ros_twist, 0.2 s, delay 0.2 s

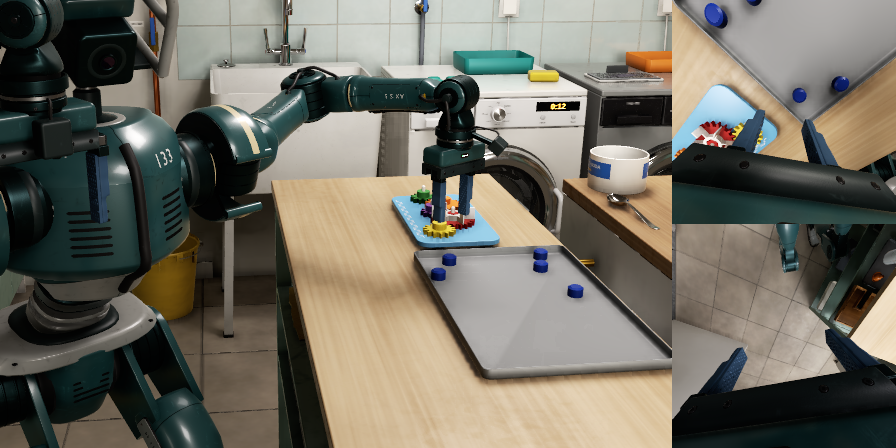R 350 -226 293, 0 0 -100, 0 100 0, 110. L 198 598 91, 0 0 -100, -5 -100 0, 53. Base. Camera 1223 -627 603, -70 64 -32, 68 74 0

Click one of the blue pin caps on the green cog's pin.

right_twist: {linear: {x: 0.000, y: 0.000, z: 0.000}, angular: {x: 0.00, y: 0.00, z: 0.00}}
right_gripper: {position: 0.110}
left_twist: {linear: {x: 0.011, y: -0.016, z: -0.062}, angular: {x: 0.01, y: 0.01, z: -0.05}}
left_gripper: {position: 0.039}
cmd_vel: {linear: {x: 0.000, y: 0.000}, angular: {z: 0.00}}
